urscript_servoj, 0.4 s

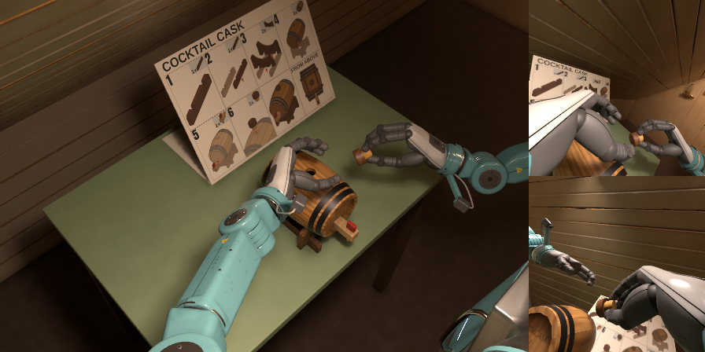R joints 22 55 -62 110 -106 -39 164, 462 -143 955, 68 62 -39, 47 4 88, 10, tips 15 32 124, 22 61 125, 4 55 125. L joints 76 36 -100 92 20 14 118, 479 -33 997, -31 -88 -35, -91 38 -15, 50, tips 15 -14 124, 21 -79 125, 4 -79 125. Torso joints 336. Base. Camera 143 437 1705, 44 -42 -80, -68 -73 1
servoj([0.3753, 0.9572, -1.0739, 1.9124, -1.8466, -0.6769, 2.8541]) # right
rq_move(228) # right
set_thumb([0.015, 0.032, 0.124]) # right
set_index([0.022, 0.061, 0.125]) # right
set_middle([0.004, 0.055, 0.125]) # right
servoj([1.3200, 0.6301, -1.7370, 1.6124, 0.3530, 0.2500, 2.0666]) # left
rq_move(123) # left
set_thumb([0.015, -0.014, 0.124]) # left
set_index([0.021, -0.079, 0.125]) # left
set_middle([0.004, -0.079, 0.125]) # left
set_torso([0.336])
set_base([0.000, 0.000, 0.0000])

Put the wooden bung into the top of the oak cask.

servoj([0.3960, 0.8344, -1.1387, 1.8259, -2.0281, -0.8647, 3.0138]) # right
rq_move(255) # right
set_thumb([0.016, 0.043, 0.121]) # right
set_index([0.021, 0.052, 0.122]) # right
set_middle([0.004, 0.052, 0.124]) # right
